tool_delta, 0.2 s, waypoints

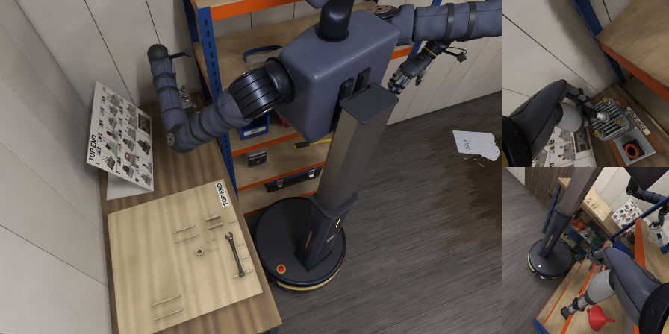R 581 893 949, 0 100 0, -88 0 -47, 96, tips 15 -12 123, 21 106 124, 4 106 125, -13 107 122, -28 104 102. L -352 870 1016, 0 100 1, 27 1 -96, 12, tips 13 -31 124, 24 -58 125, 5 -57 125, -10 -43 56, -22 -42 51. Base. Camera 1135, -3 83 55, 100 4 0

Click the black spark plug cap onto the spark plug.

R500500500t500500500i500500500m500500500r500500500 L501499505500500500488t503479493i498509497m500510495r500500500l501501500 B500500500
